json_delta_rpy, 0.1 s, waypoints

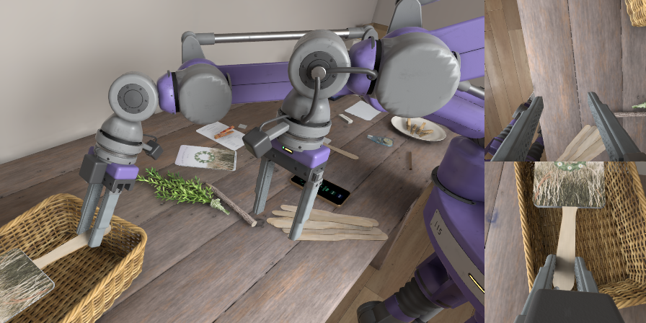R 775 36 141, 30 33 -90, 72 -69 -1, 26. L 479 64 218, 5 5 -100, 68 -73 0, 61. Camera 590 439 576, -10 -82 -56, -99 5 10

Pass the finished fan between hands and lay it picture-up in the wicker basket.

{"right": {"position": {"x": 0.7, "y": -0.2, "z": -0.3}, "rotation": {"roll": 0.1, "pitch": -0.2, "yaw": 0.0}, "grip": 0.01}, "left": {"position": {"x": 0.2, "y": 0.0, "z": 0.3}, "rotation": {"roll": -0.1, "pitch": -0.1, "yaw": -0.3}}}
